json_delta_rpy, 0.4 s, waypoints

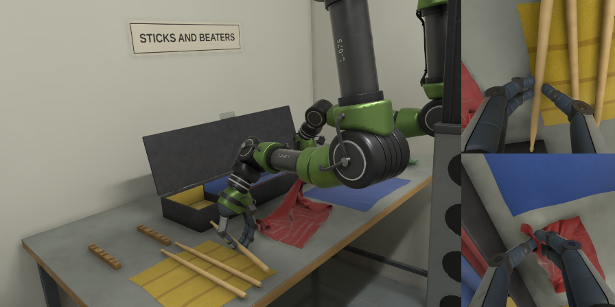R 443 -187 897, 0 0 -100, -98 17 0, 0, tips 0 -7 145, 12 3 147, -12 2 146. L 358 234 843, 0 -1 -100, 30 96 0, 8, tips 0 13 145, 12 -13 147, -12 -12 147. Base. Camera -289 822 1295, 72 -65 -24, -68 -73 -8

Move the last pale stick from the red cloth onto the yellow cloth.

{"right": {"position": {"x": 0.3, "y": -0.5, "z": -0.7}, "rotation": {"roll": 0.4, "pitch": 0.1, "yaw": -0.9}, "thumb": {"thumb_x": 0.0, "thumb_y": 28.8, "thumb_z": -18.2}, "index": {"index_x": 0.0, "index_y": -24.2, "index_z": -14.4}, "middle": {"middle_x": 0.0, "middle_y": -22.6, "middle_z": -13.4}}, "left": {"position": {"x": 4.9, "y": 18.4, "z": -13.8}, "rotation": {"roll": 0.3, "pitch": 0.1, "yaw": 15.9}, "grip": 0.00, "thumb": {"thumb_x": 0.0, "thumb_y": -15.3, "thumb_z": -7.3}, "index": {"index_x": 0.0, "index_y": 13.3, "index_z": -5.6}, "middle": {"middle_x": 0.0, "middle_y": 13.2, "middle_z": -5.6}}, "base": {"forward": 0.4, "left": 0.1, "turn_left": 0.0}}
